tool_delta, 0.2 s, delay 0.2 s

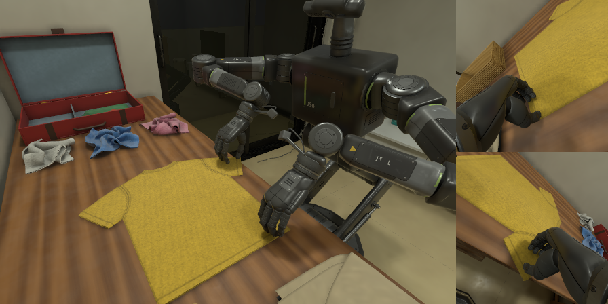R 15 444 721, 0 100 0, -84 0 -55, 30, tips 15 25 124, 21 70 125, 4 69 125, -12 70 122, -28 72 109. L 115 444 432, 0 100 0, 84 0 55, 30, tips 15 -25 124, 21 -69 125, 4 -69 125, -12 -70 122, -28 -72 109. Base. Camera 471, 0 51 86, 100 0 0

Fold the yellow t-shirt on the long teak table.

R500500512500500500501t500500500i500500500m500500500r500500500l500500500 L500500512500500500501t500500500i500501500m500501500r500500500l500500500 B500500500
